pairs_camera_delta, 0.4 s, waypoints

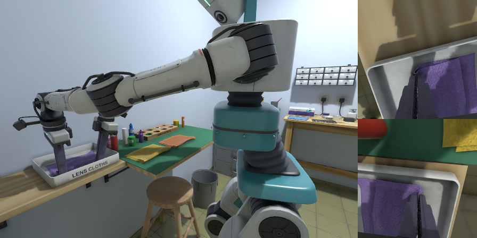R -341 165 728, -23 97 13, 74 26 -62, 3. L -432 188 628, -6 95 32, -74 -26 62, 4. Base. Camera 336, -1 -98 -21

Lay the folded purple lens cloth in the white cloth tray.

R: position x=-2 y=-6 z=+0 rotation rx=+0.1 ry=+0.0 rz=-0.3 grip=+1 | L: position x=-3 y=-7 z=-2 rotation rx=-0.5 ry=-0.2 rz=-0.3 grip=+2
